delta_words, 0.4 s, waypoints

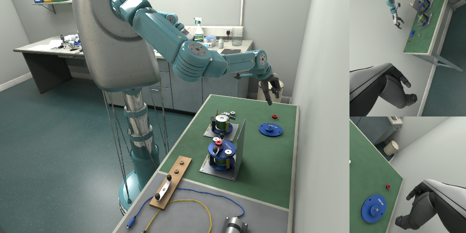R 367 485 848, 24 94 -23, 69 0 73, 33, tips 15 14 125, 15 81 126, 7 44 74. L 69 446 1499, 24 94 24, -70 0 72, 11, tips 16 -28 124, 16 -65 125, 6 -43 74. Base. Camera 656, -5 53 84, 100 9 0

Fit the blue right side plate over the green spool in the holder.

R left 2 down 88 away 1 tipaway 0 open 25t500483500i500516500m500499499 L right 0t500500500i500501500m500500499
